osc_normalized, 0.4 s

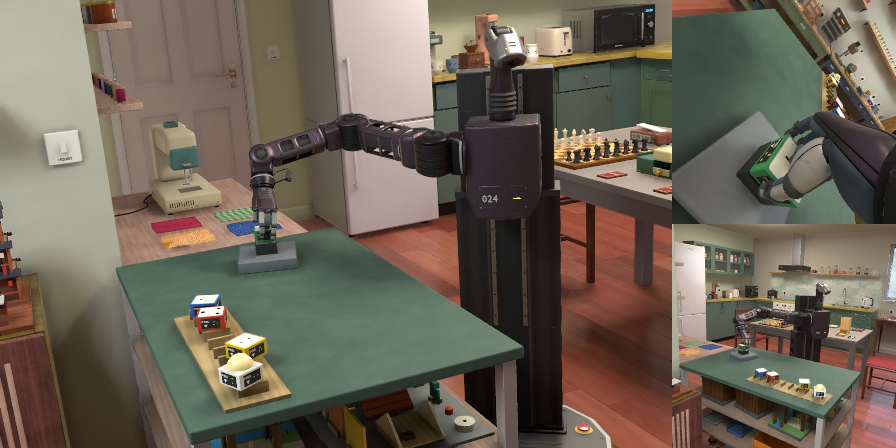R 73 -604 83, 3 -13 -99, 89 45 -3, 31, tips 13 6 105, 17 72 106, 5 28 70, -10 68 101, -17 32 45. Base. Camera 2017 115 667, -93 -26 -27, -24 97 -8

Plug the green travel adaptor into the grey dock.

[-0.001, -0.004, -0.074, 0.000, 0.000, 0.000, 0.60, 0.000, 0.000, 0.000, 0.000, 0.000, 0.000, 0.000, 0.000, -0.006, -0.002, 0.015, 0.005, 0.000, 0.000, 0.000, 0.000, 0.000, 0.000]
